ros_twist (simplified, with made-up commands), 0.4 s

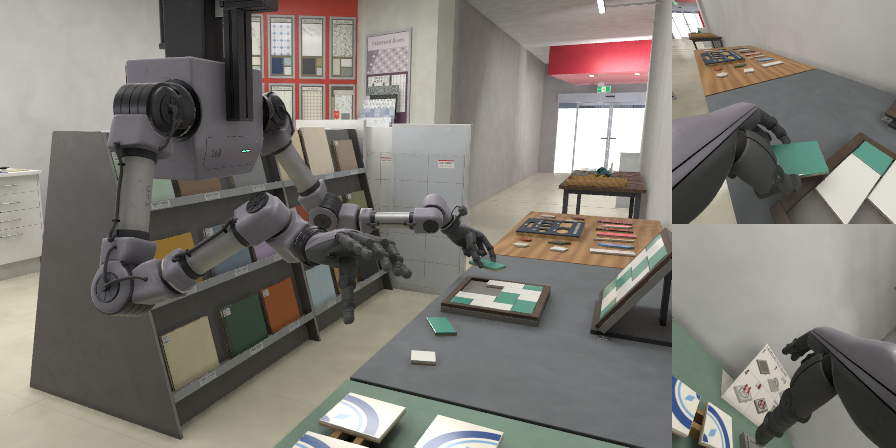R 546 -352 225, 57 -56 -61, 69 -8 72, 96, tips 15 -12 123, 26 105 124, 5 106 125, -16 106 122, -40 102 103. L 600 544 68, 51 -24 -83, -39 -92 2, 27, tips 14 -17 125, 23 -75 126, 5 -44 66, -12 -41 58, -27 -38 54. Base. Camera 785 -1081 467, -37 91 -18, 92 38 1

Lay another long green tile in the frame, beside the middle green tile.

right_twist: {linear: {x: 0.000, y: 0.000, z: 0.000}, angular: {x: 0.00, y: 0.00, z: 0.00}}
right_gripper: {position: 0.096}
right_thumb: {thumb_x: 0.000, thumb_y: 0.000, thumb_z: 0.000}
right_index: {index_x: 0.000, index_y: 0.000, index_z: 0.000}
right_middle: {middle_x: 0.000, middle_y: 0.000, middle_z: 0.000}
right_ring: {ring_x: 0.000, ring_y: 0.000, ring_z: 0.000}
right_little: {little_x: 0.000, little_y: 0.000, little_z: 0.000}
left_twist: {linear: {x: 0.029, y: -0.132, z: 0.001}, angular: {x: 0.07, y: -0.08, z: -1.09}}
left_gripper: {position: 0.012}
left_thumb: {thumb_x: 0.000, thumb_y: 0.000, thumb_z: 0.000}
left_index: {index_x: 0.000, index_y: 0.000, index_z: 0.000}
left_middle: {middle_x: 0.000, middle_y: -0.003, middle_z: -0.004}
left_ring: {ring_x: 0.000, ring_y: -0.005, ring_z: -0.001}
left_little: {little_x: 0.000, little_y: -0.001, little_z: -0.002}
cmd_vel: {linear: {x: 0.000, y: 0.000}, angular: {z: 0.000}}
